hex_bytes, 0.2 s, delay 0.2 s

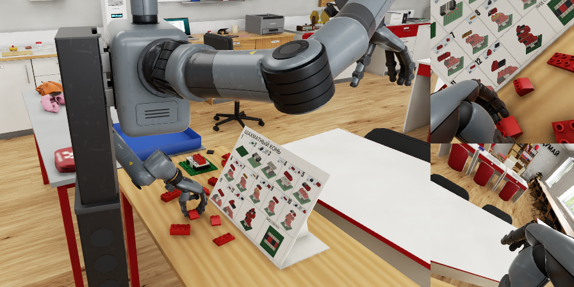R 382 227 888, 1 100 0, 95 -1 30, 96, tips 17 -13 122, 29 106 123, 6 107 125, -18 107 121. L -72 737 1098, 0 100 0, -91 0 -42, 29, tips 17 -22 124, 25 -68 124, 6 -67 125, -13 -40 67. Base. Camera 760, 0 40 91, 100 0 0

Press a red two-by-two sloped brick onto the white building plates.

8008008008008008000008008008008008008008008008008008008007FB7FC795800800800E218186F77AB7F18607DE80086D7C58008007D8800800800
